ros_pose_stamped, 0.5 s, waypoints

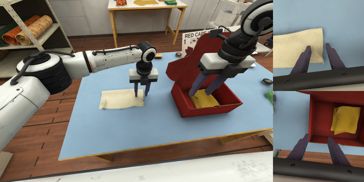R 370 -295 162, 0 0 -100, -3 -100 0, 58. L 482 -67 30, 0 3 -100, 0 -100 -3, 46. Base. Head -6 52. Camera 145 -7 488, 62 -6 -78, -10 -100 0
right_pose: {position: {x: 0.3700, y: -0.2952, z: 0.1618}, orientation: {x: -1.000, y: 0.015, z: 0.001, w: 0.000}}
right_gripper: {position: 0.0576}
left_pose: {position: {x: 0.4815, y: -0.0673, z: 0.0296}, orientation: {x: -1.000, y: 0.002, z: 0.001, w: 0.016}}
left_gripper: {position: 0.0457}
base: {forward: 0.0000, left: 0.0000, turn_left: 0.000}
head: {pan: -0.099, tilt: 0.902}

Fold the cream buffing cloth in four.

right_pose: {position: {x: 0.3700, y: -0.2951, z: 0.1609}, orientation: {x: -1.000, y: 0.016, z: -0.001, w: 0.001}}
left_pose: {position: {x: 0.4819, y: -0.0673, z: 0.0116}, orientation: {x: -1.000, y: 0.001, z: 0.001, w: 0.015}}
head: {pan: -0.089, tilt: 0.898}
